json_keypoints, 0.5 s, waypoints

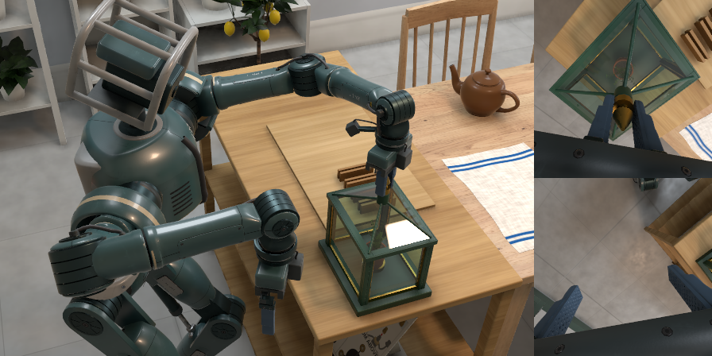R 379 -330 335, 0 0 -100, 0 100 0, 110. L 546 77 273, 0 0 -100, 44 90 0, 24. Base. Camera 522 -1129 1321, -14 74 -66, 98 19 0
{"right": {"points": [379.5, -330.1, 454.5, 379.5, -395.1, 334.5, 379.5, -265.1, 334.6]}, "left": {"points": [546.5, 77.6, 393.1, 556.0, 97.1, 273.0, 536.8, 57.8, 273.1]}, "base": [0.0, 0.0, 0.000]}

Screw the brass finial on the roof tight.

{"right": {"points": [379.8, -330.4, 454.9, 379.7, -395.3, 334.8, 379.7, -265.3, 335.0]}, "left": {"points": [546.7, 77.6, 392.7, 557.9, 104.6, 272.7, 535.5, 50.3, 272.8]}, "base": [0.5, -0.6, -0.001]}
